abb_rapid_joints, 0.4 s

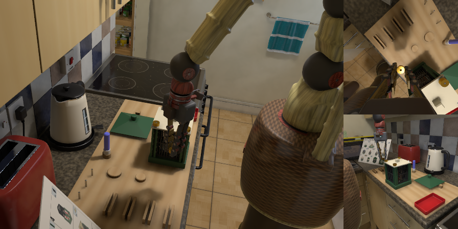R joints -40 6 39 103 -1 31 -28, 393 299 1093, 1 -1 -100, 93 -36 1, 22. Torso joints 421. Camera 115 1074 1738, 30 -79 -54, -90 -42 11
MoveAbsJ [-39.6,6.1,39.1,103.1,-1.0,31.4,-28.2], vmax, fine, tool0;
g_MoveTo 22.0;
Set_torso [420.6];

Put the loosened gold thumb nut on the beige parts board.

MoveAbsJ [-44.8,13.3,44.6,100.8,-0.1,20.6,12.8], vmax, fine, tool0;
g_MoveTo 12.2;
